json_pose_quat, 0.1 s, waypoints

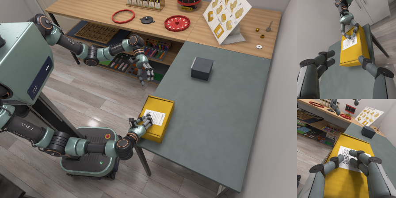R 595 -47 907, 25 89 -37, 93 -11 36, 12, tips 0 -15 145, 12 14 147, -12 15 146. L 589 134 994, 28 -84 -47, -64 20 -75, 57, tips 0 38 146, 12 -36 147, -12 -36 147. Base. Camera 759 -534 1764, -15 57 -81, 99 10 -11
{"right": {"position": [0.595, -0.047, 0.907], "rotation": [0.243, -0.547, -0.621, -0.506], "gripper": 0.012, "thumb": [0.000, -0.015, 0.145], "index": [0.012, 0.014, 0.147], "middle": [-0.012, 0.015, 0.146]}, "left": {"position": [0.589, 0.134, 0.994], "rotation": [0.062, 0.371, -0.772, 0.513], "gripper": 0.057, "thumb": [0.000, 0.038, 0.146], "index": [0.012, -0.036, 0.147], "middle": [-0.012, -0.036, 0.147]}, "base": [0.000, 0.000, 0.000]}

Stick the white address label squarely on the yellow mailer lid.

{"right": {"position": [0.596, -0.048, 0.911], "rotation": [0.243, -0.552, -0.620, -0.502], "gripper": 0.014, "thumb": [0.000, -0.016, 0.145], "index": [0.012, 0.014, 0.146], "middle": [-0.012, 0.014, 0.146]}, "left": {"position": [0.590, 0.135, 0.994], "rotation": [0.062, 0.370, -0.771, 0.514], "gripper": 0.070, "thumb": [0.000, 0.044, 0.146], "index": [0.012, -0.043, 0.147], "middle": [-0.012, -0.043, 0.146]}}
